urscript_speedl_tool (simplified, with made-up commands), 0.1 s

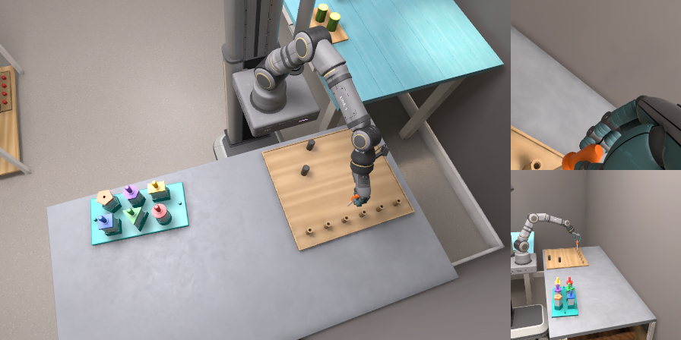R 364 984 357, 1 100 -1, 6 -1 -100, 8, tips 13 29 104, 20 50 105, 5 48 105. Base. Camera 1988, 4 91 41, 100 -4 0

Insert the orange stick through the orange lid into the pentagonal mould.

speedl(in_tool([-0.226, -0.033, -0.035, -0.01, 0.01, 0.05]), a=5)
rq_move(255)
set_thumb([0.000, 0.000, 0.000])
set_index([0.000, 0.000, 0.000])
set_middle([0.000, 0.000, 0.000])
set_base([0.000, 0.000, 0.00])
